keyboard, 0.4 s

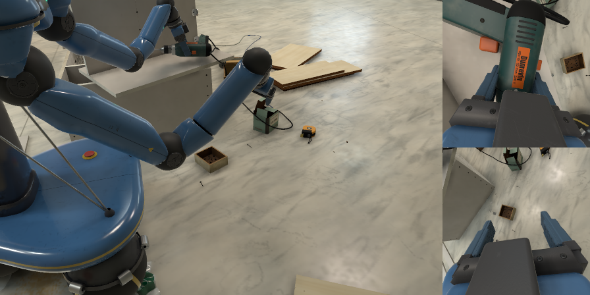R 88 473 1008, 4 72 70, 88 31 -36, 90. L -177 506 1577, 31 94 14, 15 9 -98, 60. Camera 921, -2 56 83, 100 4 0

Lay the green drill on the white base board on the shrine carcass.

L> a15 f24 w8 k4 q2 l3 x10
